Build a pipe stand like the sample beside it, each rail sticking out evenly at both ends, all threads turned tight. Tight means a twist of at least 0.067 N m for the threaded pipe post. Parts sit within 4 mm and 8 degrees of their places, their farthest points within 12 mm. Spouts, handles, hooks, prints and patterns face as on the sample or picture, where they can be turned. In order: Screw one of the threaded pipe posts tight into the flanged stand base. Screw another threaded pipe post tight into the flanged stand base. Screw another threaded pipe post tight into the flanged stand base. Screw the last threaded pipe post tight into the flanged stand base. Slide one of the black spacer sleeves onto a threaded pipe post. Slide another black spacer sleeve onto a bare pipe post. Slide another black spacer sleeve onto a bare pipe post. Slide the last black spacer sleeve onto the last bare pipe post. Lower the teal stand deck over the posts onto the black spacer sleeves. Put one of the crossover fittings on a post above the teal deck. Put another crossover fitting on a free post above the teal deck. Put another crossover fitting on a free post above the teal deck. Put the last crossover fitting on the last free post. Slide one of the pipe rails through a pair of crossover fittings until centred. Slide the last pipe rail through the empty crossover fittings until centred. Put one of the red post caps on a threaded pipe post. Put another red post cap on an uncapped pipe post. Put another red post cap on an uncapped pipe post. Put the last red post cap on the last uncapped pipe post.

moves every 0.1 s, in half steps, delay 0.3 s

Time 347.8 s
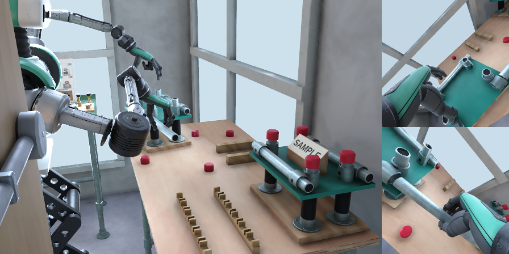C518 R471603566502600496588500548018t516530624i521564625m504563625r487563622l473560609e461577473 L453570637501600500401501485087t515504624i524402625m506402625r490459566l479461559e348500626

R492498513
R494498511
hold
hold
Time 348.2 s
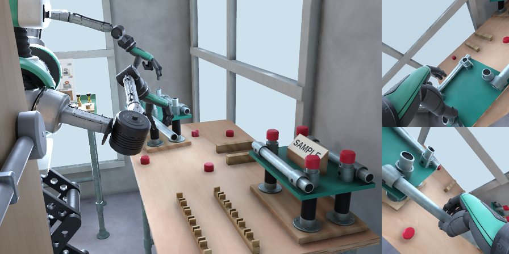C518 R470603568502600496588500548018t516530624i521564625m504563625r487564622l473560609e461577476 L453570637501600500401501485087t515504624i524402625m506402625r490459566l479461559e348500626

hold
R492496513
R484496530
R477496545
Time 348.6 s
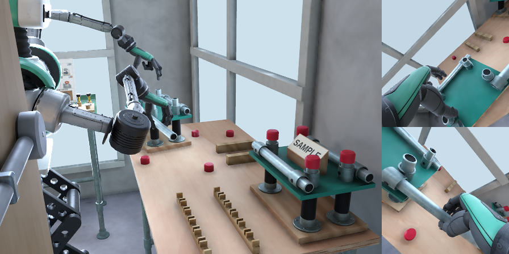C518 R469603569502600496588500548018t515530624i521564625m504563625r487564622l473560609e461577477 L453570637501600500401501485087t515504624i524402625m506402625r490459566l479461559e348500626

R476498555
R473496559
R472496556
R472496556e484486554
